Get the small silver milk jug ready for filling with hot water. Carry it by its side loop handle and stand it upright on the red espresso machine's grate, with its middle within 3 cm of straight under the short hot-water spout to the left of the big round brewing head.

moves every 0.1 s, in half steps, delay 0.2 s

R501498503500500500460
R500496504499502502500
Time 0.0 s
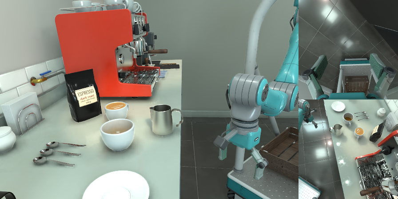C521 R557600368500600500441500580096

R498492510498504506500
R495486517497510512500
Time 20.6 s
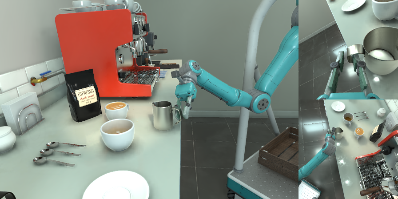C521 R523578416472548417416529545020

hold
hold
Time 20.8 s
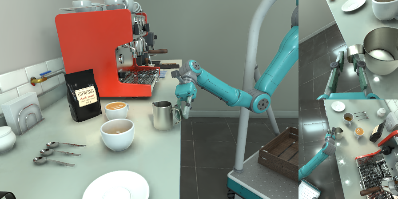C521 R523578415473548417416529545020

hold
hold
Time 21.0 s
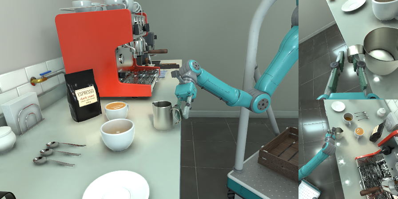C521 R523578415473548417416529545008

hold
R502494501
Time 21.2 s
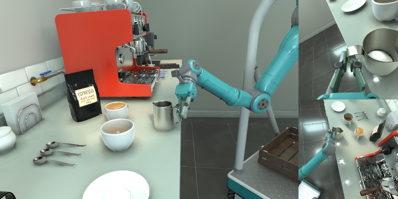C521 R523578415472548417415528545006

R502486501
R502470501
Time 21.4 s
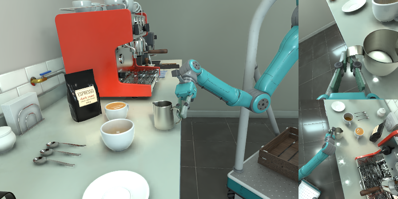C521 R523577415472548417415528545005

R502452501
R502430501
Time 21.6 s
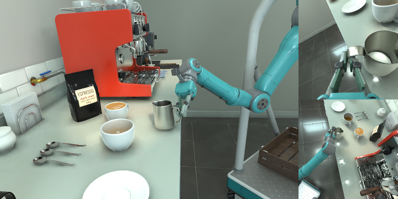C521 R523575415472548417415529545004

R502418501
R502420501
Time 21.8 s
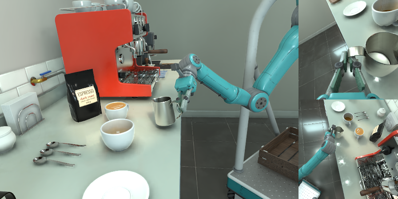C521 R523568415473548417416530545004

R502432501
R502450501
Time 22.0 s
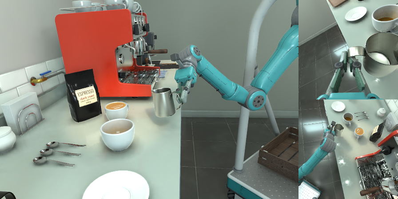C521 R523559415473548417416530545004

R502468501
R502484501
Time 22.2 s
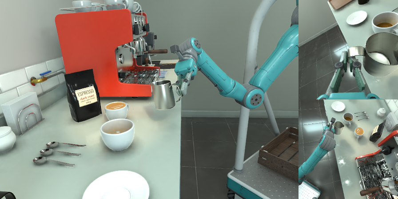C521 R523553415473548417416530545004

hold
hold
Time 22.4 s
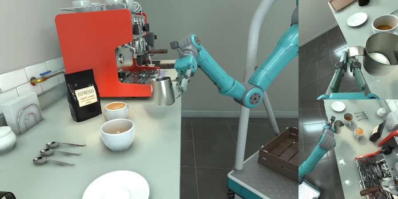C521 R523552415473548417416530545004

hold
R498496510
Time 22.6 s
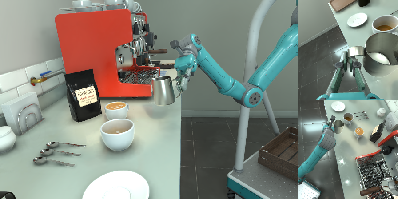C521 R523552415473548417416530545004

R495492519499504502500
R488488536501508503500
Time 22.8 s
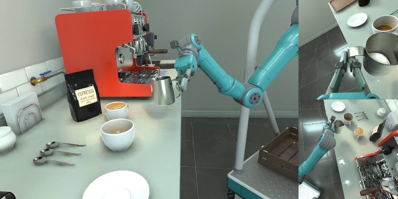C521 R523552416473548417416530545004

R481486553502512501500
R471484573502518501500
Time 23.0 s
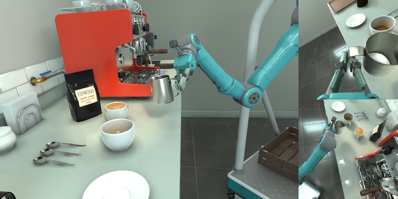C521 R521551420470548418417529547004

R465484585503522503500
R462486592503528503500
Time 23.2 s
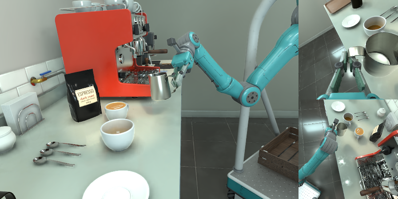C521 R518549428465548420420529553004

R463488595503532503500
R463492593503534503500
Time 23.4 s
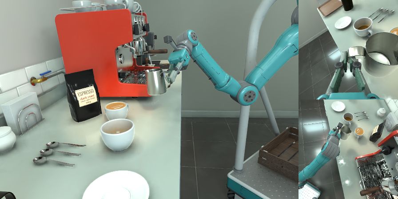C521 R513548438456549425426528561004

R462494592505534504500
R462498592505534504500
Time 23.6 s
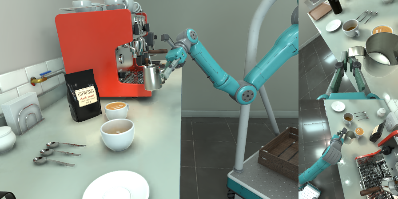C521 R509547448446549431434526570004

R462500592505536504500
R462504592505534504500
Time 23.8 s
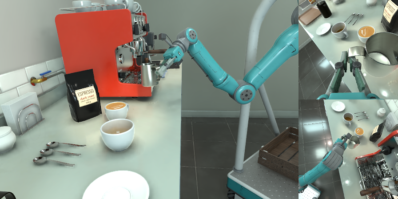C521 R504547459438550440443524579004

R459508593503534503500
R458512591503532503500
